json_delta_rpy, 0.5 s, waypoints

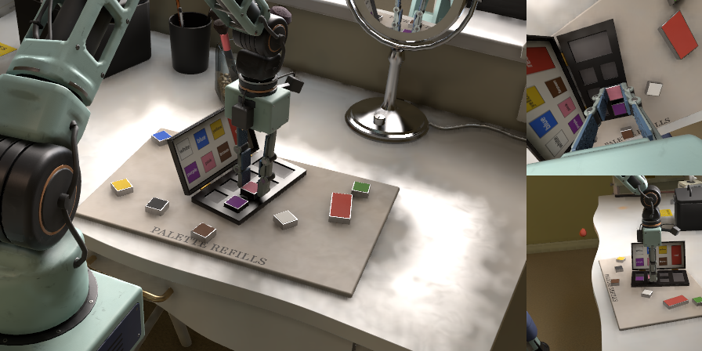R 582 -37 50, 0 0 -100, -22 -98 0, 30. Base. Camera -464 -467 812, 77 31 -55, 39 -92 5

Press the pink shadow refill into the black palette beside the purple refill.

{"arm": {"position": {"x": -0.1, "y": 0.3, "z": -13.1}, "rotation": {"roll": 0.0, "pitch": -0.1, "yaw": 0.0}, "grip": 0.15}}
